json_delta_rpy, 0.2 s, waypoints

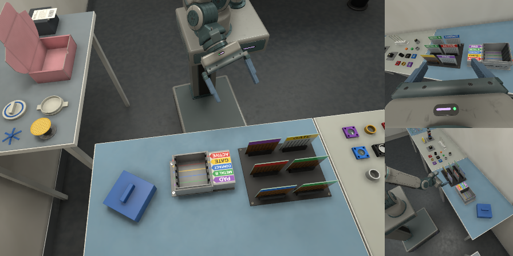R 503 -60 235, 81 23 -54, 15 -97 -20, 110. Camera 889 -252 777, -48 7 -88, 23 97 -5

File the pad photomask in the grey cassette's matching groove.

{"arm": {"position": {"x": 22.1, "y": 15.4, "z": -16.5}, "rotation": {"roll": -2.1, "pitch": 2.9, "yaw": -2.6}}}
